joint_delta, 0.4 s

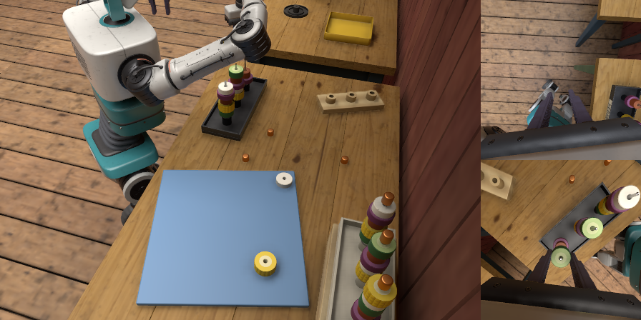R joints 118 30 -96 92 -66 97 -15, 448 -122 173, 0 0 -100, -98 20 0, 45. L joints 140 51 -94 121 -45 102 -54, 283 193 239, 1 0 -100, 79 -62 1, 40. Torso joints 380. Base. Camera -195 -1095 870, 37 57 -73, 84 -54 0

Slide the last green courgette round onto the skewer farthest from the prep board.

R447516475550451442520498 B500500500
